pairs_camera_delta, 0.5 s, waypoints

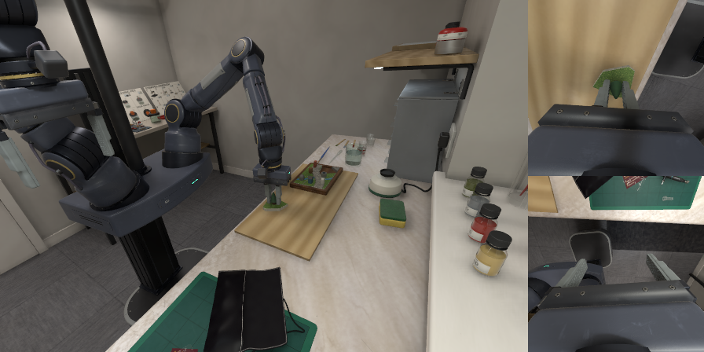R -317 -23 392, 9 88 47, -42 46 -79, 110. L 33 79 786, 9 88 47, -92 -10 37, 22. Base. Camera 1253, -9 -88 -47

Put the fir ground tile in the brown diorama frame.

L: position x=+62 y=-75 z=+26 rotation rx=-2.7 ry=-28.7 rz=-14.9 grip=-22 | base forward=+0 left=+0 turn_left=+0.0
